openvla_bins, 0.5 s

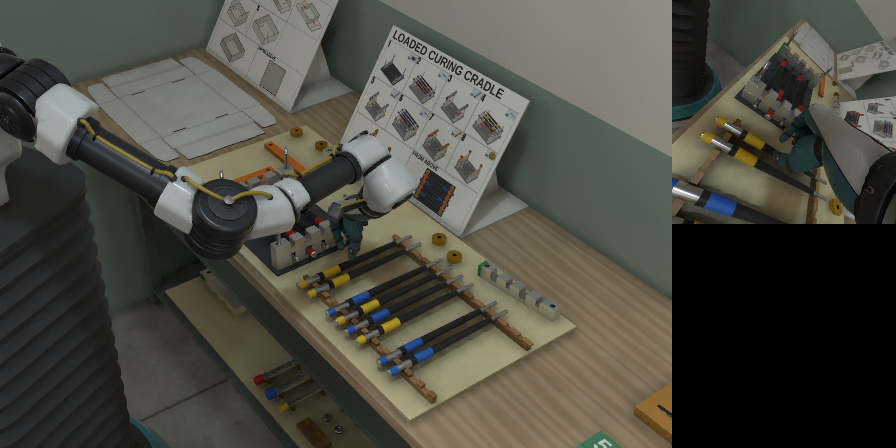R 19 45 1748, 0 80 60, -58 -49 66, 7, tips 15 31 125, 15 62 126, 6 44 74, -10 40 66, -21 39 60. Base. Camera 1138, 0 -81 -59

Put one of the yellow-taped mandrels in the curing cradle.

129 129 129 128 129 127 20 128 128 128 128 128 128 128 128 128 128 128 128 128 128 128 128 128 128
